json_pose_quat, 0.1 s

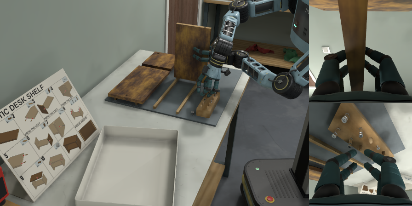R 532 71 78, 32 12 -94, -35 94 0, 15, tips 18 -16 131, 19 16 131, -19 16 131, -19 -16 131. L 548 -147 183, 91 -42 1, 42 91 0, 8, tips 19 8 130, 19 -16 130, -19 -16 131, -19 9 130. Base. Camera 800 1471 869, -3 -86 -52, -100 3 1
{"right": {"position": [0.532, 0.071, 0.078], "rotation": [0.171, -0.173, 0.970, 0.030], "gripper": 0.015, "thumb": [0.018, -0.016, 0.131], "index": [0.019, 0.016, 0.131], "middle": [-0.019, 0.016, 0.131], "ring": [-0.019, -0.016, 0.131]}, "left": {"position": [0.548, -0.147, 0.183], "rotation": [0.693, 0.153, 0.688, -0.151], "gripper": 0.008, "thumb": [0.019, 0.008, 0.130], "index": [0.019, -0.016, 0.130], "middle": [-0.019, -0.016, 0.131], "ring": [-0.019, 0.009, 0.130]}, "base": [0.000, 0.000, 0.000]}

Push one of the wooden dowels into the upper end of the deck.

{"right": {"position": [0.533, 0.070, 0.068], "rotation": [0.167, -0.172, 0.970, 0.031], "gripper": 0.016, "ring": [-0.019, -0.015, 0.131]}, "left": {"position": [0.547, -0.146, 0.180], "rotation": [0.692, 0.153, 0.689, -0.150], "gripper": 0.000, "thumb": [0.019, -0.023, 0.109], "index": [0.019, 0.032, 0.087], "middle": [-0.019, 0.031, 0.090], "ring": [-0.019, -0.033, 0.094]}}
